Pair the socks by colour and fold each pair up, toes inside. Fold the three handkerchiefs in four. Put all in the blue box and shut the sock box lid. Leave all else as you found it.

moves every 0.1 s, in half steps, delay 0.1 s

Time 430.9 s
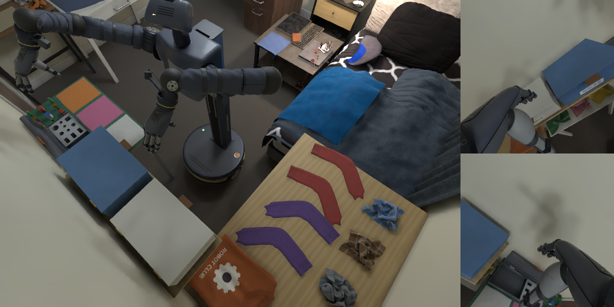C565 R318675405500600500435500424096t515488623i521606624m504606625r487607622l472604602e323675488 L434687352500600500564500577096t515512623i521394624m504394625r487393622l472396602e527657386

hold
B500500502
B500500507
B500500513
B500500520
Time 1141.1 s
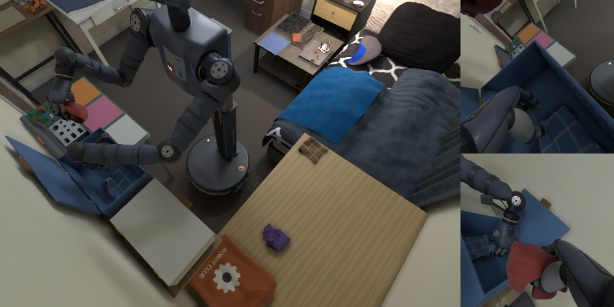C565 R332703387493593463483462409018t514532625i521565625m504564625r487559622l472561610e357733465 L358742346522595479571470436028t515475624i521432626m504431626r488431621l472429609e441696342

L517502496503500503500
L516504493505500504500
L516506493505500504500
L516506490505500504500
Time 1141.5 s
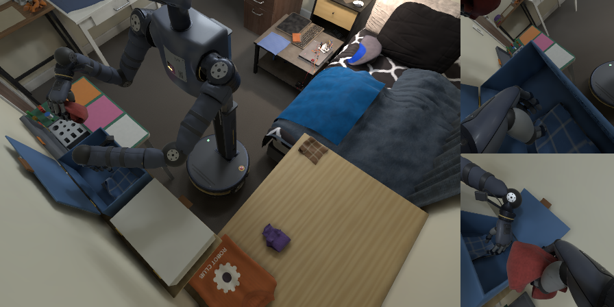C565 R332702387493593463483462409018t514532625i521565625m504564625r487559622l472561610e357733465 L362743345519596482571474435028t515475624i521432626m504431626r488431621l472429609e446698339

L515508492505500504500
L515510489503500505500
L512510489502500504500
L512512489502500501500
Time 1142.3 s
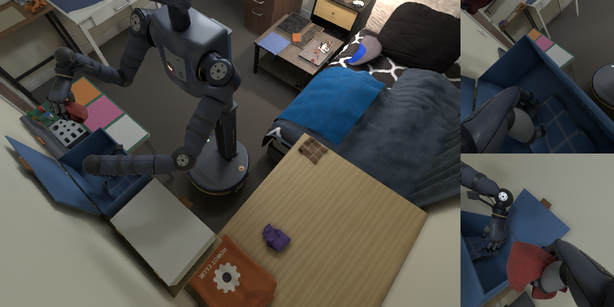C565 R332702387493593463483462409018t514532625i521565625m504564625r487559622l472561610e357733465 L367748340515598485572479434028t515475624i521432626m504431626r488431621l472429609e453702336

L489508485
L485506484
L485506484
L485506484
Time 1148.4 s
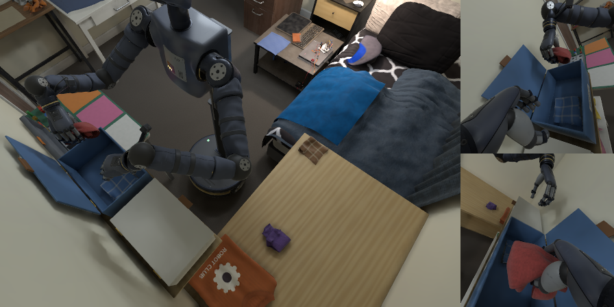C565 R344710365507599488553486417017t515532625i521565625m504564625r487559622l472561610e347716447 L403696323483598501598518493050t515486624i521421626m504421625r488420622l472418609e502692324

R516548463508474507500 L533494499499476510500
R512548471508474507500e501484477 L530494499499478510500
R508550481509480508500e494484492 L524496500501482508500
R502548491508488509500e494492498 L518496500500484506500
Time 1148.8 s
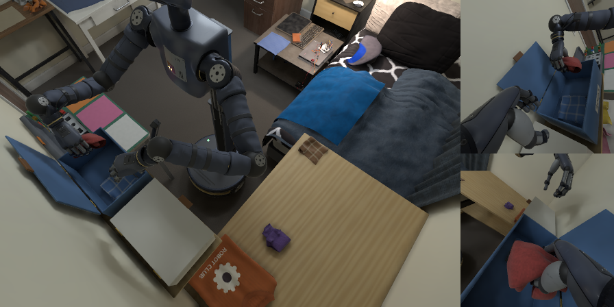C565 R347722358503600497570495429017t515532625i521565625m504564625r487559622l472561610e348711440 L410695323474597497596526511050t515486624i521421626m504421625r488420622l472418609e517690327

R500550497508494509500 L514496502499488504500
R501550496509496511500 L511496502499490504500
R504550495509496511500 L510496501499492504500
R503548497509498511500 L510498498499492504500
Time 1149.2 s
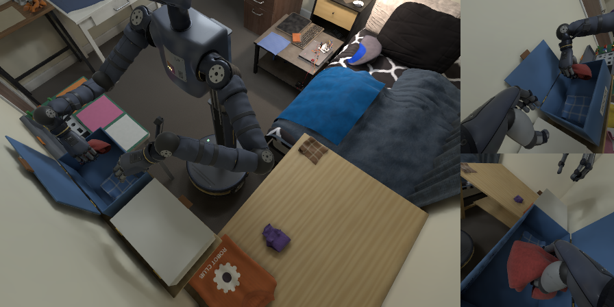C565 R347732357496600503573505432017t515532625i521565625m504564625r487559622l472561610e349712439 L412694323472596494594529518050t515486624i521421626m504421625r488420622l472418609e521690328

R501546498508498509500 L508500499500494503500
R501544498506498508500 L504498501500496503500
R500542500505500507500 L503498500
R500538500505500504500 L503498500500498500500
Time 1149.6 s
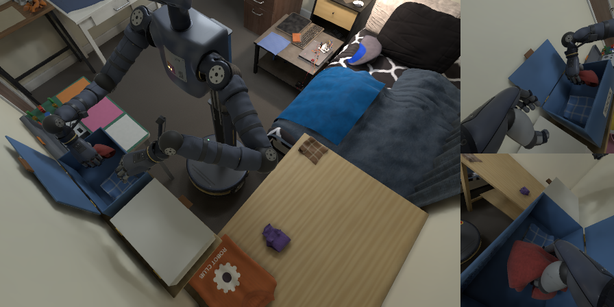C565 R347742357490599509573513433017t515532625i521565625m504564625r487559622l472561610e350713439 L414694322469595492592532522050t515486624i521421626m504421625r488420622l472418609e524689330

R500536500505500504500 L503500500
R500534500503500505500 L503500500500498500500
R500530503503500505500
R500526503 L502498501
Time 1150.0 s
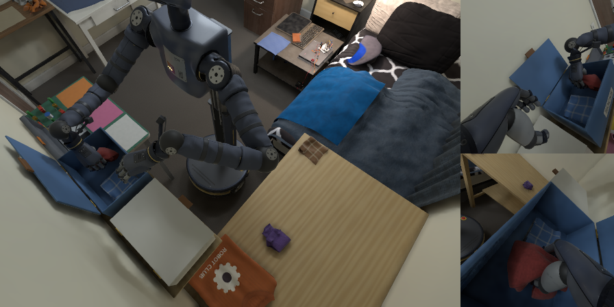C565 R347751357486598512573519434017t515532625i521565625m504564625r487559622l472561610e352715439 L414694322470595492592531524050t515486624i521421626m504421625r488420622l472418609e525688330

R500524500502500501500
R500520500503500503500
R500512500
hold
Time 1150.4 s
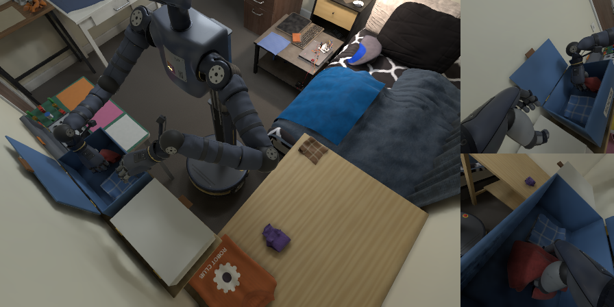C565 R347755357485598514572521434017t515532625i521565625m504564625r487559622l472561610e353716438 L414693322470595492592531524050t515486624i521421626m504421625r488420622l472418609e525688330

hold
hold
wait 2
R500504500
R497510500
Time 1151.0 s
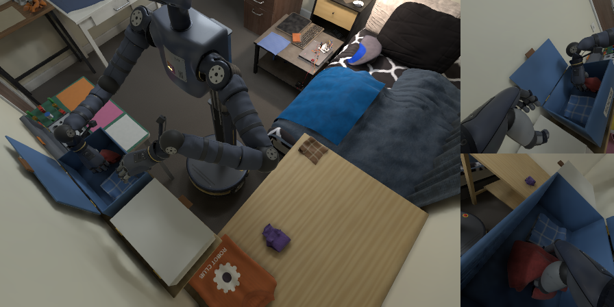C565 R347755357484598514572521434017t515532625i521565625m504564625r487559622l472561610e353716438 L414693322470595492592531524050t515486624i521421626m504421625r488420622l472418609e525688330

R497514500
R498514499
R500514500
R500510500
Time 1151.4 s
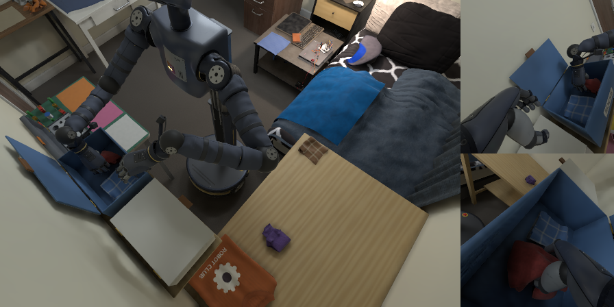C565 R346759357485598514572521434017t515532625i521565625m504564625r487559622l472561610e354717438 L414693322470595492592531524050t515486624i521421626m504421625r488420622l472418609e525688330

R500506500t500499499i499500500m500501500r500502500l500502500
R499500502t500496499i500502500m500503500r500506500l500506500
R499500502t500494500i500503500m500504500r500509500l501507500
Ri500503500l500507499
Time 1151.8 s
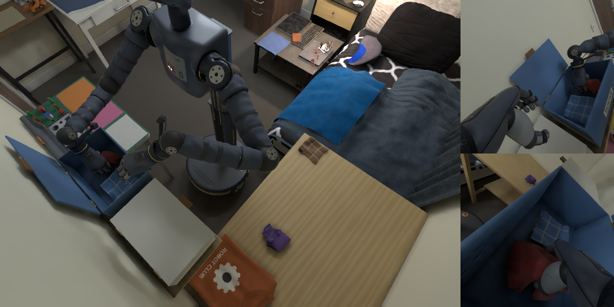C565 R346759357484598514572521434021t515529624i521566625m504566625r487563622l472565610e354717438 L415693322470595492592531524050t515486624i521421626m504421625r488420622l472418609e525688330

hold
Rt500496500i500506501m500504500r500504500l500505500
Ri500507501r500504500l500504500
R500500500i500507501
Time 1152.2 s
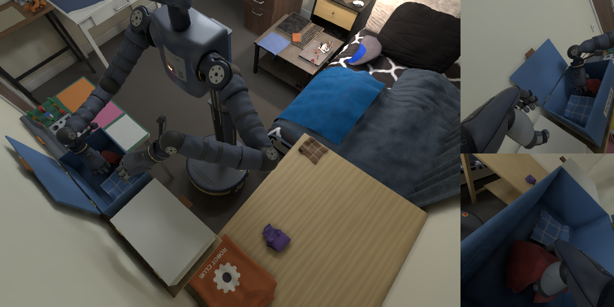C565 R346759357485598514572521434031t515523624i521568625m504570625r487571622l472573609e354717439 L414693322470595492592531524050t515486624i521421626m504421625r488420622l472418609e525688330

R500500500i500507501
Rt501496500i500509500m500503500r500503500l500503500
Ri500510500m500504500r500503500l500504500
R499500502t500497500i500509500
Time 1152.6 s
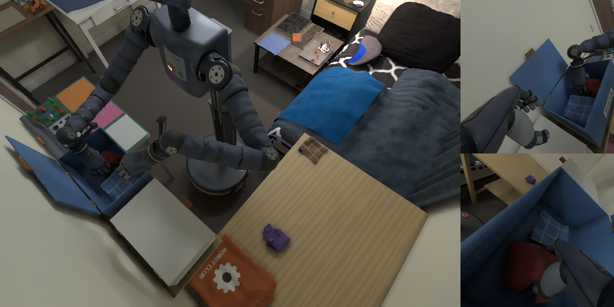C565 R346759357485598514572521434037t515521624i521573625m504573625r487574622l472575609e354717438 L414693322470595492592531524050t515486624i521421626m504421625r488420622l472418609e525688330

hold
R500502500t500496500i500508500m500504500r500504500l500504500
R500502500
Ri500507501
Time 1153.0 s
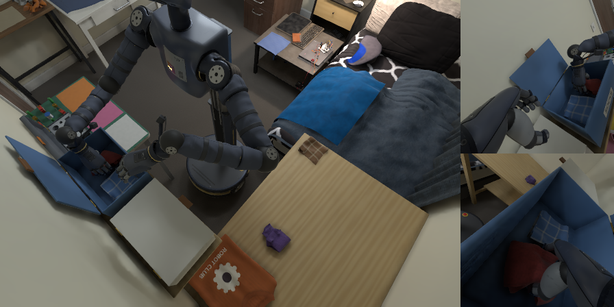C565 R346759357485598514572521434046t515517624i521579625m504577625r487577622l472580609e353717439 L414693322470595492592531524050t515486624i521421626m504421625r488420622l472418609e525688330

R500502500
R500502500t500496500i501508500m500503500r500504500l500503500
R500502500
Ri501508500
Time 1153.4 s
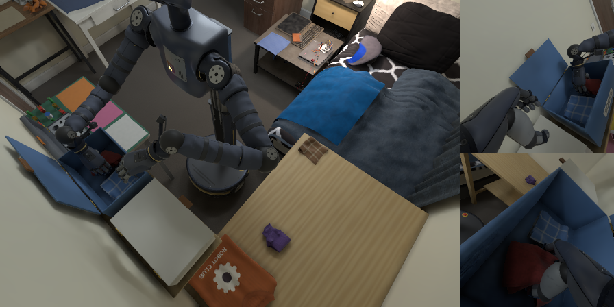C565 R346758357485598514572520434053t515514624i521583625m504580625r487581622l472583609e353717439 L414693323470595492592531524050t515486624i521421626m504421625r488420622l472418609e525688330

R500502500i500505500
Rt500496500i500508500m500504500r500504500l500504500
hold
R500502500
hold
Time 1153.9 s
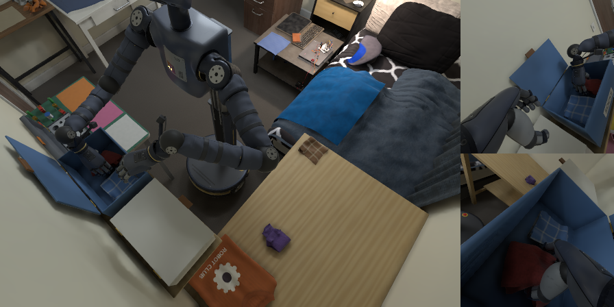C565 R346758357485598514572520434062t515509624i521588625m504585625r487586622l472588609e353717439 L414693323470595492592531524050t515486624i521421626m504421625r488420622l472418609e525688330

Rt500496500i500507500m500504500r500504500l501501500
R499502502
R499502502i499506499l501501500
Ri499503499
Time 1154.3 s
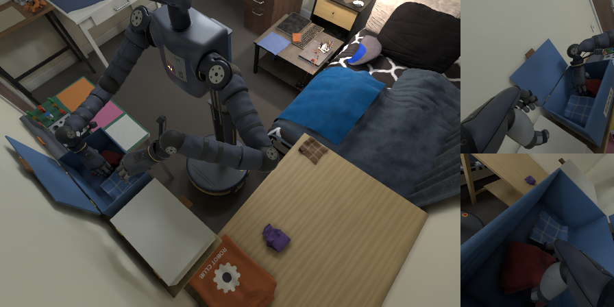C565 R346758357485598513572520434070t515505624i521592626m504588625r487589622l473589609e353717439 L414693322470595492592531524050t515486624i521421626m504421625r488420622l472418609e525688330

Rt500496500i499505499m500504500r500504500l500504499
hold
R500500500l499504499
Ri500503500
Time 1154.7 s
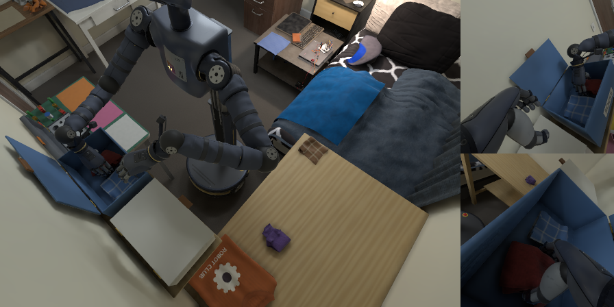C565 R346758357485598514572520434076t515502624i520595625m504592625r487593622l473593608e353717439 L414693322470595492592531524050t515486624i521421626m504421625r488420622l472418609e525688330

Rt500496500i500504500m500504500r500503500l500504498
R499500502i501504500
hold
Ri501500500
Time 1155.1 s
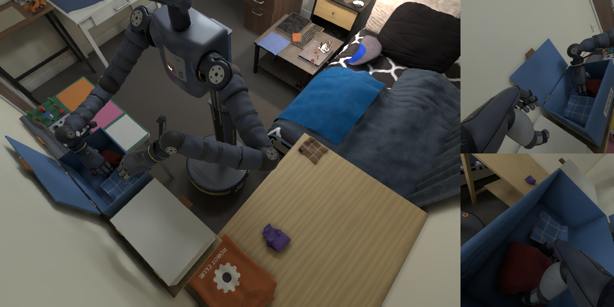C565 R345758358485598514572521434085t515498624i521600625m504595625r487596622l473594607e353717439 L414693322470595492592531524050t515486624i521421626m504421625r488420622l472418609e525688330

Rt500496500i500500501m500505500r500504500l499506497
Rm500506500
R499500502m500507500l499505498
Ri500499500
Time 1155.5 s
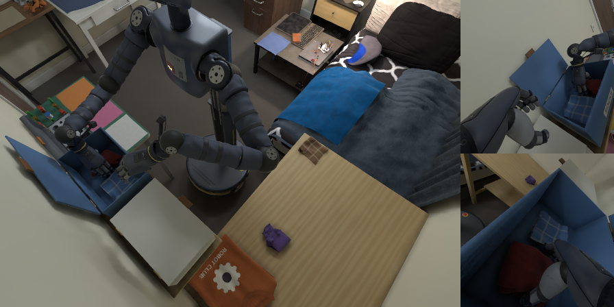C565 R345758358485598514572521434090t515494624i521600626m504598625r487599622l473596606e353717439 L414693322470595492592531524050t515486624i521421626m504421625r488420622l472418609e525688330

Rt500497499i500503499m500508500r501504500l499505497
R498500499m500508500
Rt500498500m500508500r500503500
hold
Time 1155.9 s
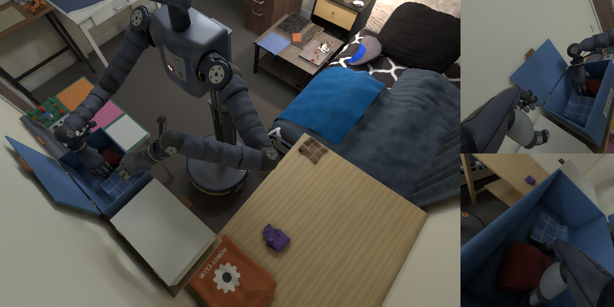C565 R345757358485598514572520434096t515491624i521603625m504604625r488603622l472599605e353717439 L414693322470595492592531524050t515486624i521421626m504421625r488420622l472418609e525688330

Rt501498500i500502500m499506500r500503500l499505497
R500502500
hold
R500502500t500499500m500504499
hold
Rm500502499
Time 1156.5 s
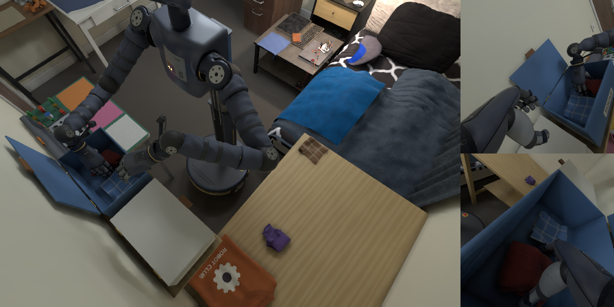C565 R345757358485598513572520434096t515489623i521605625m504609625r488606622l472600604e353717439 L414693322470595492592531524050t515486624i521421626m504421625r488420622l472418609e525688330

hold
Rm500500499
Rm500499500
R500500500t500499500i500501500m500500501r500501500l500504498
R500492500m500499501
R500482500500500500500
R500474500m500499500
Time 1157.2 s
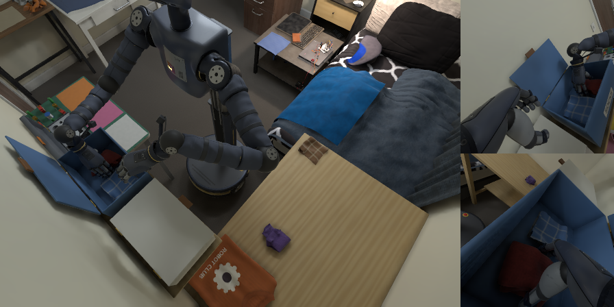C565 R345757358485598514572521434096t515488623i521605624m504608625r488607622l472603603e353717439 L414693322470595492592531524050t515486624i521421626m504421625r488420622l472418609e525688330

R500470500498500499500m500499500
R500466500
R500464500498500499500
R500462500497500497500m500499500
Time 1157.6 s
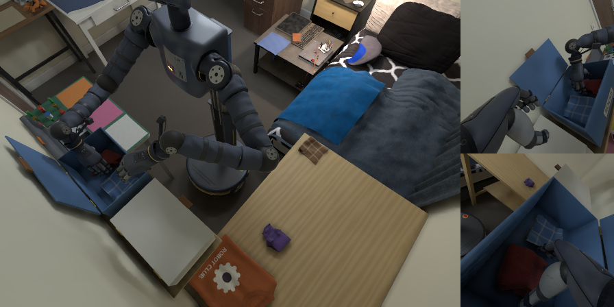C565 R345750358485598513572520434096t515488623i521604625m504607625r488607622l472604602e352715439 L414693322470595492592531524050t515486624i521421626m504421625r488420622l472418609e525688330

R502460501495502496500
R502454501495504493500
R502450501492504491500
R502448501492504491500
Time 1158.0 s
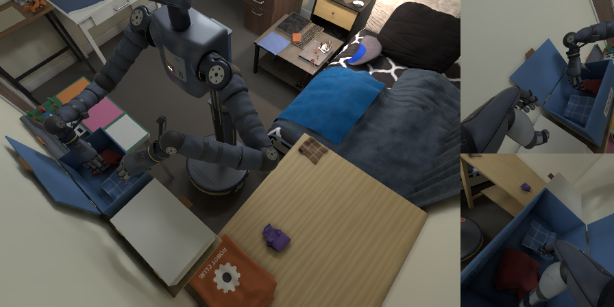C565 R346741358488599510572515432096t515488623i521604625m504606625r488607622l472604602e350713439 L414693322470595492592531524050t515486624i521421626m504421625r488420622l472418609e525688330

R503450503492504491500
R500450503491506489500
R502450504489506491500
R500454506489510491500
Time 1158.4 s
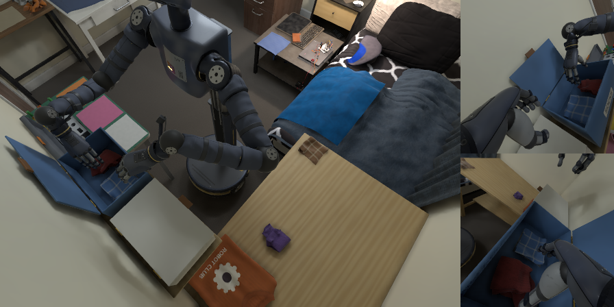C565 R346729358497600502570504429096t515488623i521604625m504606625r488607622l472604602e348712440 L414693322470595492592531524050t515486624i521421626m504421625r488420622l472418609e525688330

R501458508489516491500
R500460513488522492500
R500460518488526492500
R497462521488526492500
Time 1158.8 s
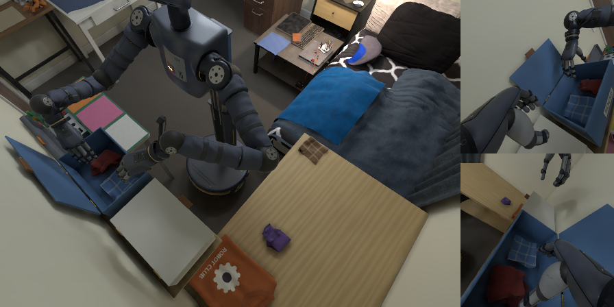C565 R347720359502600495562495421096t515488623i521604625m504606625r488607622l472604602e347713443 L414693322470595492592531524050t515486624i521421626m504421625r488420622l472418609e525688330

R499466523488526492500
R498470524488526492500
R498472524488526492500
R498476524488526492500
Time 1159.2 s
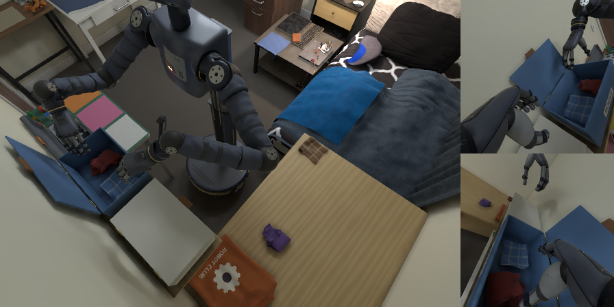C565 R346712364506599484544483412096t515488623i521604625m504606625r488607622l472604602e347718450 L414693322470595492592531524050t515486624i521421626m504421625r488420622l472418609e525688330

R499480523490526494500
R500482521490526497500
R500484518490526499500
R500486518493526499500
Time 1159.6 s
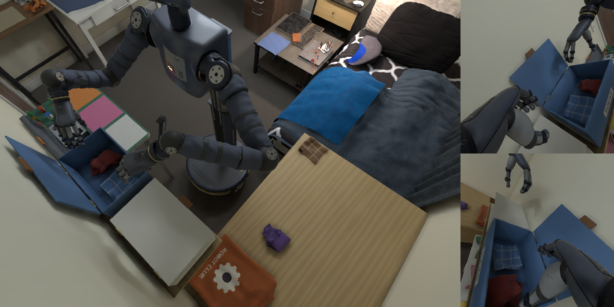C565 R346707369505596473522473406096t515488623i521604625m504606625r488607622l472604602e349723458 L414693322470595492592531524050t515486624i521421626m504421625r488420622l472418609e525688330

R500488518493524499500
R500488518492524501500
R501490517493524499500
R500492516493522499500
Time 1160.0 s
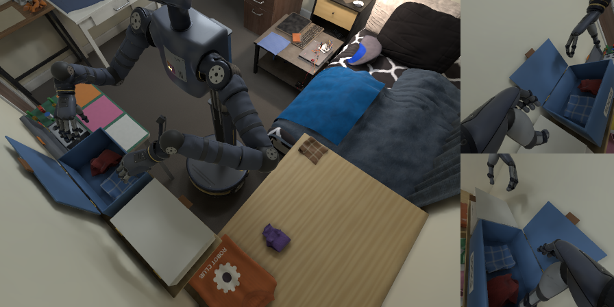C565 R346705372500595468506468406096t515488623i521604625m504606625r488607622l472604602e350726461 L414693322470595492592531524050t515486624i521421626m504421625r488420622l472418609e525688330

R498494514494520500500
R500494513494518500500
R500496513494518500500
R501498511494516500500
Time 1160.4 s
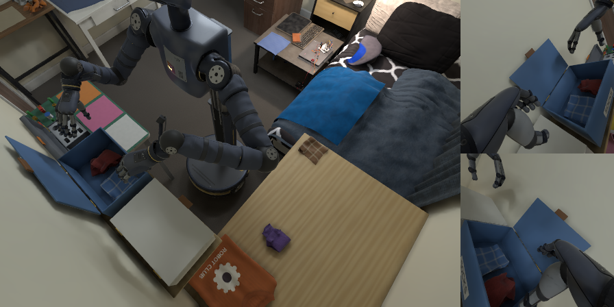C565 R345703375495593463491463408096t515488623i521604625m504606625r488607622l472604602e353729464 L414693322470595492592531524050t515486624i521421626m504421625r488420622l472418609e525688330

R501498511496514499500
R501498511497514500500
R501500508497512500500
hold
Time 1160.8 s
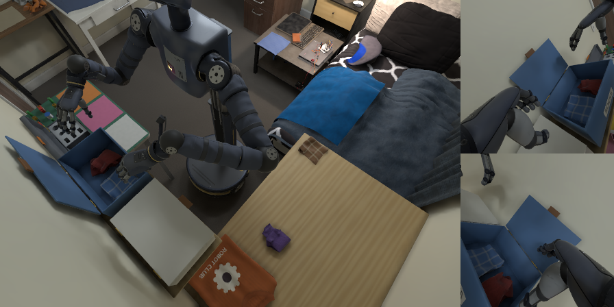C565 R345702378490591461479460411096t515488623i521604625m504606625r488607622l472604602e355732466 L414693322470595492592531524050t515486624i521421626m504421625r488420622l472418609e525688330

hold
hold
Re515508486
Re532518469
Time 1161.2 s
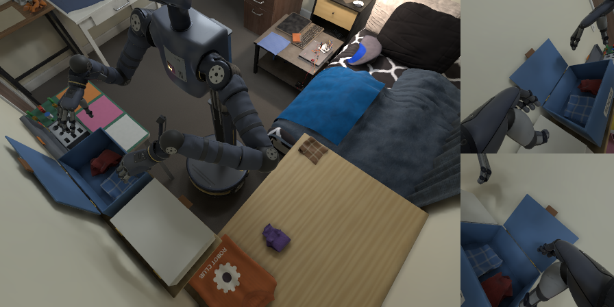C565 R345702378490591460478459412096t515488623i521604625m504606625r488607622l472604602e357732465 L414693322470595492592531524050t515486624i521421626m504421625r488420622l472418609e525688330

Re541520461
Re542518460
Re530512471
hold
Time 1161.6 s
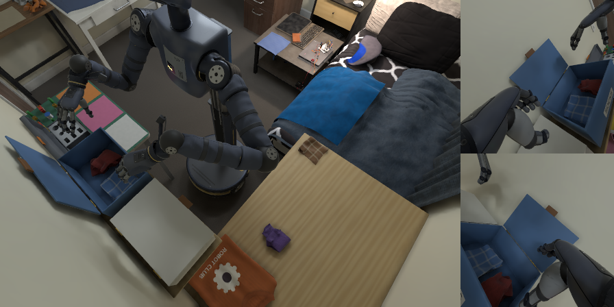C565 R345702378490591460478459412096t515488623i521604625m504606625r488607622l472604602e365736458 L415693322470595492592531524050t515486624i521421626m504421625r488420622l472418609e525688330

hold
hold
B497500500
B489500500
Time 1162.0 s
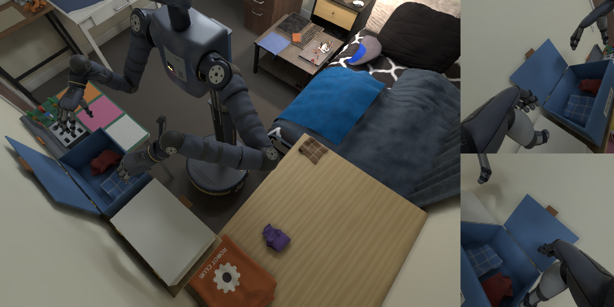C565 R345703378490591460478459412096t515488623i521604625m504606625r488607622l472604602e365736457 L414693322470595492592531524050t515486624i521421626m504421625r488420622l472418609e525688330

B482500500
B483500500
hold
B499500505
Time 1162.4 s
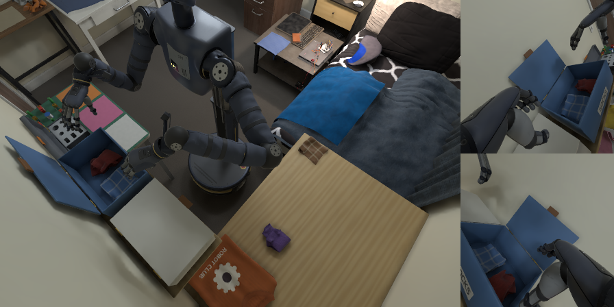C565 R350702383490591460478459412096t515488623i521604625m504606625r488607622l472604602e369736462 L420693328469595492592532523050t515486624i521421626m504421625r488420622l472418609e529688335

L489508488501498498500 B501500512
B501500521
B500500528
L510494506 B500500535
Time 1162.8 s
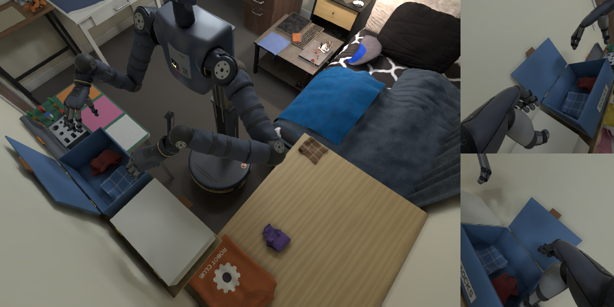C565 R352703376492591460481459410096t515488623i521604625m504606625r488607622l472604602e369736457 L423694324471595491591531529050t515486624i521421626m504421625r488420622l472418609e536688338

R512494508 B500500541
L505498504 B500500547
R497502495 B500500553
B500500558
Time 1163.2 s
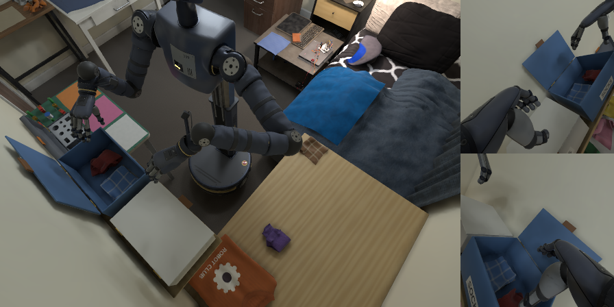C565 R363702366496591459492459409096t515488623i521604625m504606625r488607622l472604602e370736447 L440693322471595487587531538050t515486624i521421626m504421625r488420622l472418609e547688346

B500500563
L506498502 B500500568
B500500572
R503498503 B500500575
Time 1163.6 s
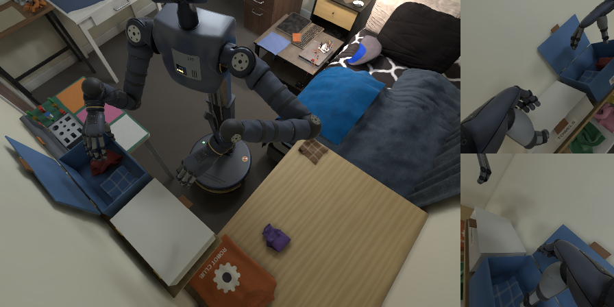C565 R382703347504591459509459409096t515488623i521604625m504606625r488607622l472604602e374736429 L466694319474595482578531554050t515486624i521421626m504421625r488420622l472418609e567688364

B500500578
B500500580
B500500582
L502500501 B500500583
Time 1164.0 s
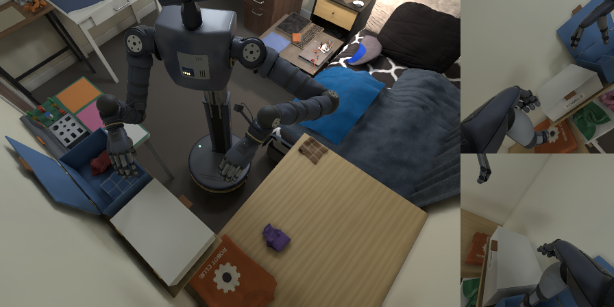C565 R415703329515591462533459415096t515488623i521604625m504606625r488607622l472604602e386736403 L503693324480595476561531573050t515486624i521421626m504421625r488420622l472418609e591688399

B500500583
B500500582
B500500582
B500500580
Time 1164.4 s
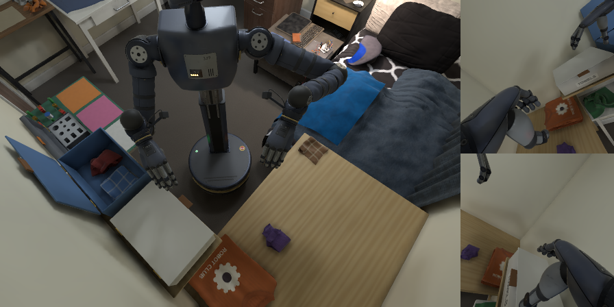C565 R445702322523591466551459424096t515488623i521604625m504606625r488607622l472604602e398736389 L532694337486595472543531585050t515486624i521421626m504421625r488420622l472418609e600688424

B500500577
B500500574
B500500571
B500500567
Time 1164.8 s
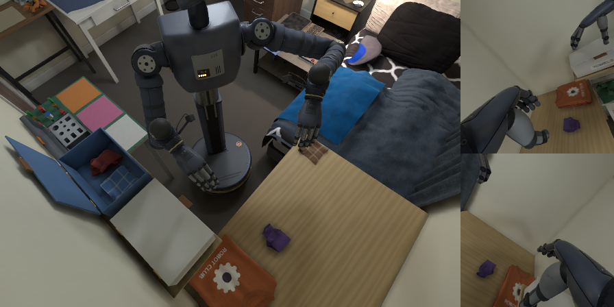C565 R481702321531591473569459440096t515488623i521604625m504606625r488607622l472604602e421736373 L562694358494595469519531593050t515486624i521421626m504421625r488420622l472418609e604688464

B500500562
B500500556
B500500551
L497500497 B500500545
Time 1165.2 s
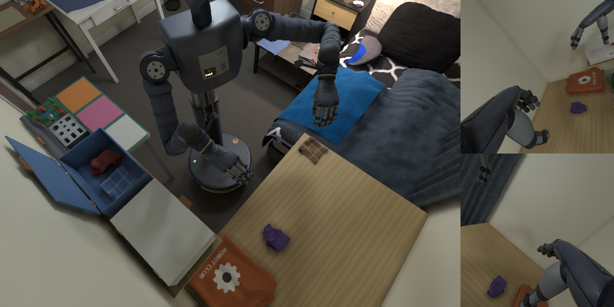C565 R503702326535591479578459453096t515488623i521604625m504606625r488607622l472604602e433736368 L577694376499595469504531595050t515486624i521421626m504421625r488420622l472418609e601688484

R497500500 B500500538
B500500531
R497500497 B500500525
B500500518
